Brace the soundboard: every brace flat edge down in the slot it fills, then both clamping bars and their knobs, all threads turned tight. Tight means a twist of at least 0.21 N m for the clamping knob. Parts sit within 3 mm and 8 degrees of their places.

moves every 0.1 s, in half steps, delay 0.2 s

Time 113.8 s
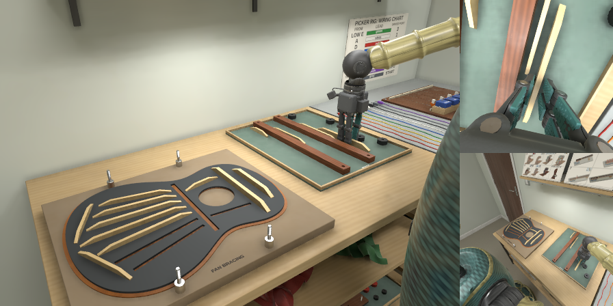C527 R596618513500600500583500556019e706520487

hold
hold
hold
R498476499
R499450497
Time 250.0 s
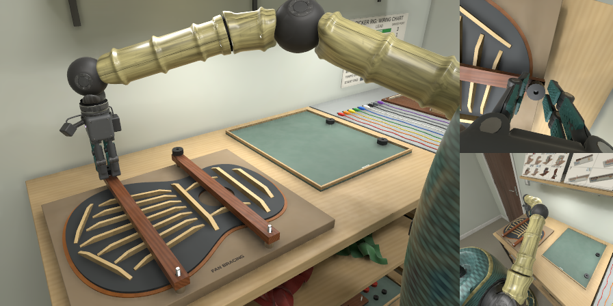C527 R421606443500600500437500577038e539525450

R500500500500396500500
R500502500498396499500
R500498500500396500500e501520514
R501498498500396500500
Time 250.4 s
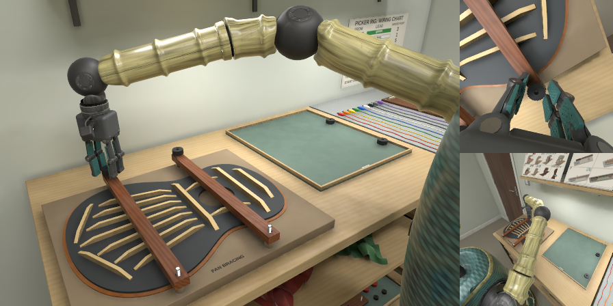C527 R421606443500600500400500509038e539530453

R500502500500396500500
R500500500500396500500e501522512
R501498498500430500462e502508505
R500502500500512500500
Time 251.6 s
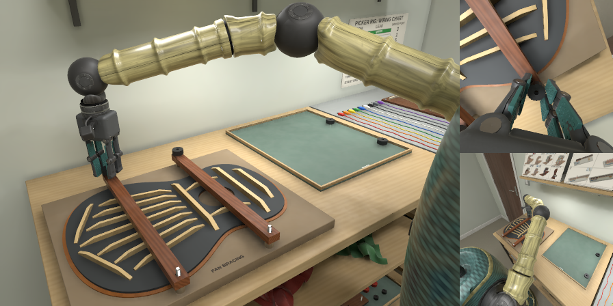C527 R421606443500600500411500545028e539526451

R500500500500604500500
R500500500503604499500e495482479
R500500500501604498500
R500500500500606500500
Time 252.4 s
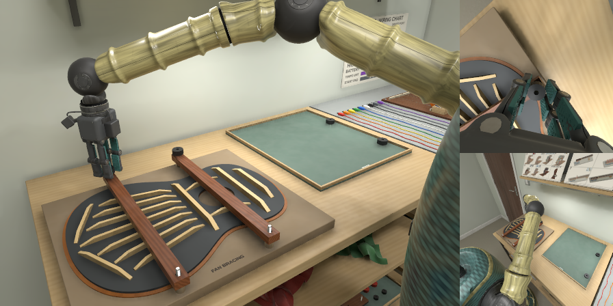C527 R421606443500600500550500587028e537517442

R500500500503610499500e495480468
R500500500503610499500
R500500500500608500500
R500500500501608498500
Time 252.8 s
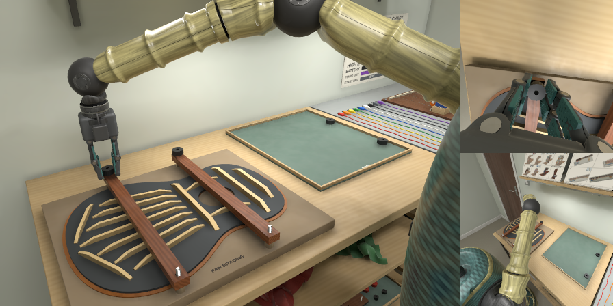C527 R421606442500600500598500521028e536513435

R500500500501608498500e492488464
R500498500503576499500
R501498503503532499500
hold
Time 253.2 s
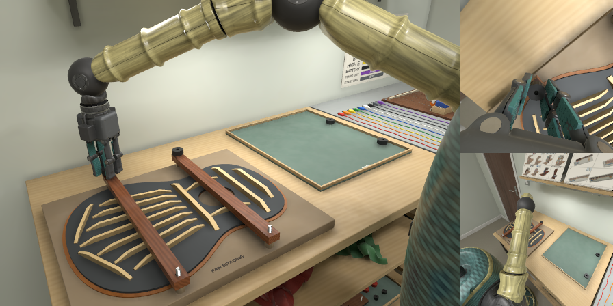C527 R421606442500600500587500451028e534510428

R501498503500500500500
R500498500500498500510
R500500500500466500500e506512531
R500500500500422500500e511522551
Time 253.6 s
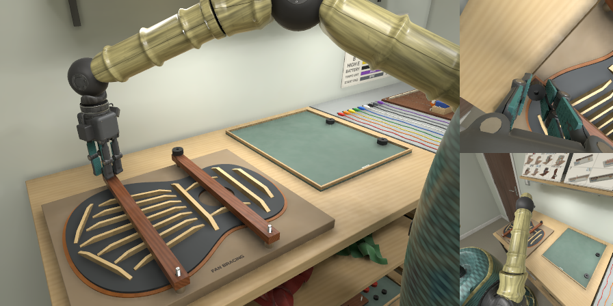C527 R421606443500600500585500448033e534510427

R501500503500396500500
R500500500500390500500
R499498497500392500500e506522535
R500500500501390498500
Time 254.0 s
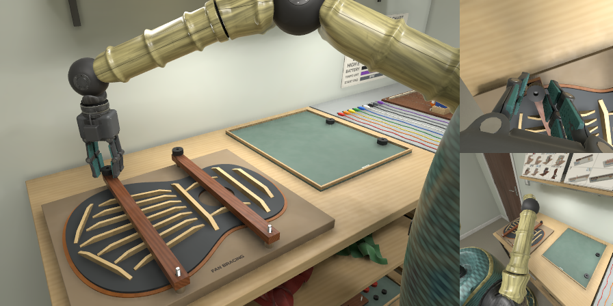C527 R421606443500600500599500515039e536513436

R501500503500390500500
R501500498498392499500e506522531
R501500498498392499500
R500502500500394500500
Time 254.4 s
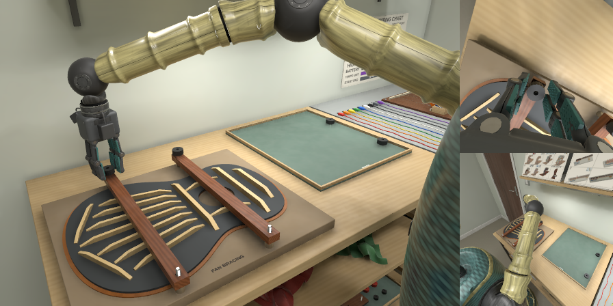C527 R421606443500600500555500584039e537518443

R500500500500396500500e504522522
R501498498500396500500
R500502500500396500500e503524520
R500500500500396500500
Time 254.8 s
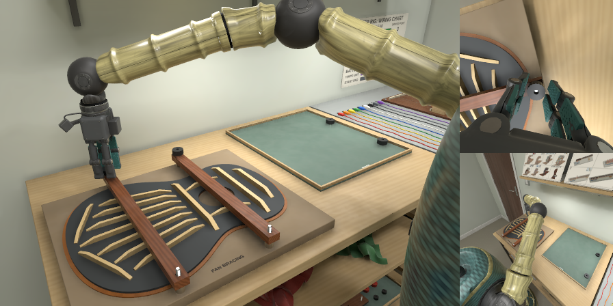C527 R421606443500600500487500599039e538522447

R500500500500396500500
R500500500500396500500e502522517
R501500498500396500500
R500500500500396500500e500522516
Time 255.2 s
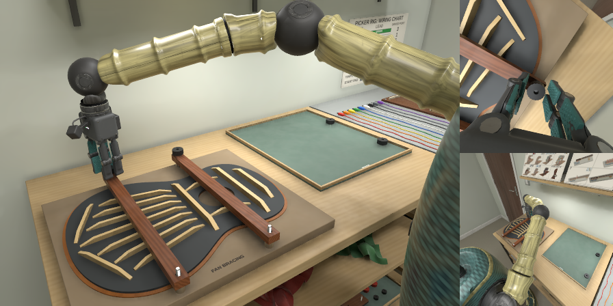C527 R421606443500600500415500552039e539527452

R500500500500396500500
R500500500500396500500
R501500498500396500500e499520511
R501500498500396500500
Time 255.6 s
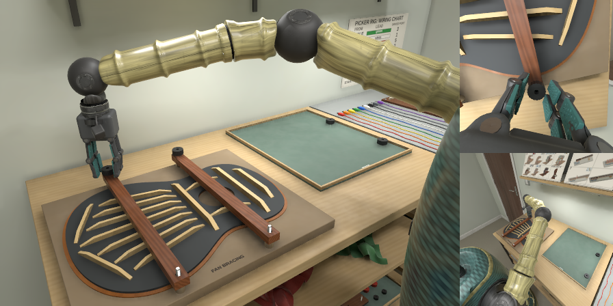C527 R421606443500600500403500475039e539531455

R500500500500410500461
R500500500500484500500
R499500497500564500500
R500500500500600500500
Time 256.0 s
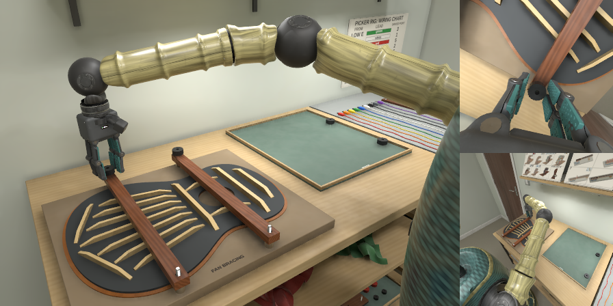C527 R421606443500600500428500431029e540533456

R500500500501606498500
R500500500501606498500e499482486
R500500500500604500500
R500500500500604500500
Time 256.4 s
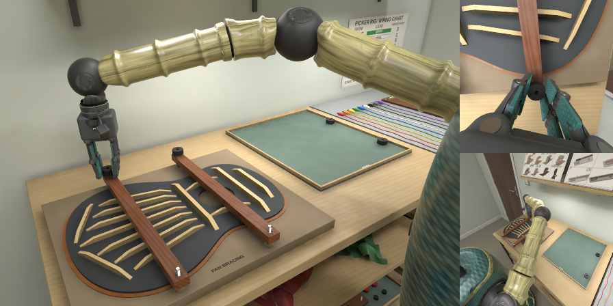C527 R421606443500600500400500501028e539529453

R500500500500604500500e497482485
R500500500501604498500
R500500500501604498500e496484482
R500500500500604500500
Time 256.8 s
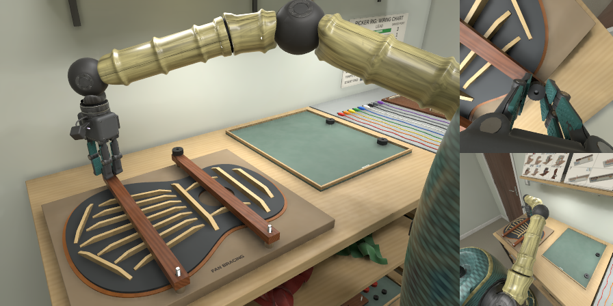C527 R421606443500600500431500572028e538524449

R500500500500604500500
R500500500503606499500e496480478
R500500500501608498500
R500500500500608500500
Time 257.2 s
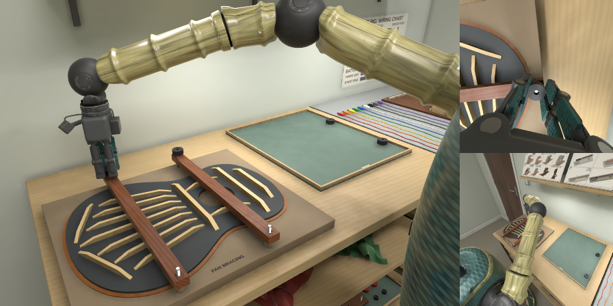C527 R421606443500600500504500600028e538520445

R500500500503610499500
R500500500503610499500e495480468
R500500500503610499500
R500500500501608498500
